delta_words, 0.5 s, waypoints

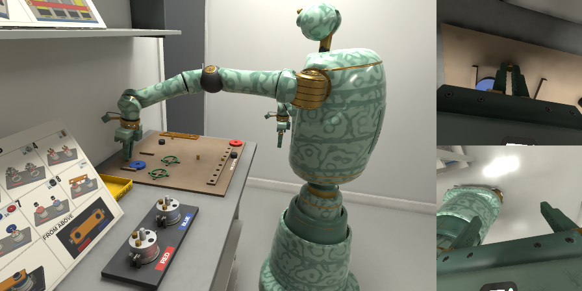R 357 564 1418, 0 100 0, 22 0 97, 110. L -326 446 938, -17 98 4, 25 1 97, 11. Base. Camera 1331, 1 39 92, 100 -3 0

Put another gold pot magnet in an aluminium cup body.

R right 0 L right 19 up 63 near 44 tipaway 0 close 10
